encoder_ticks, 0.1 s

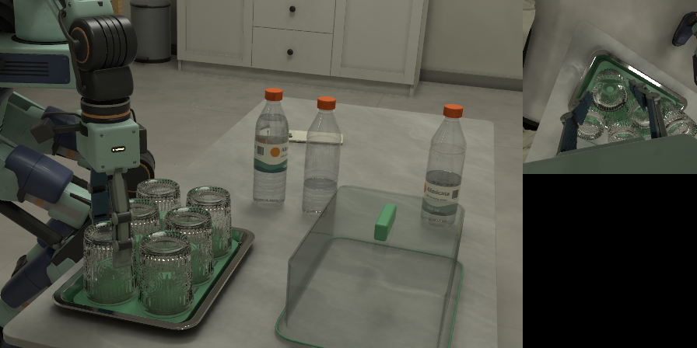R joints 89 60 31 77 -35 52 -75, 231 -564 540, 0 0 -100, -44 90 0, 84. Torso joints 83. Base. Camera 384 -1471 1005, 6 93 -37, 100 -5 4
3058,2732,2400,2923,1655,2642,1189,84,83,0,0,2048

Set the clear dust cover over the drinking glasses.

3062,2704,2410,2923,1673,2667,1188,84,83,0,0,2048
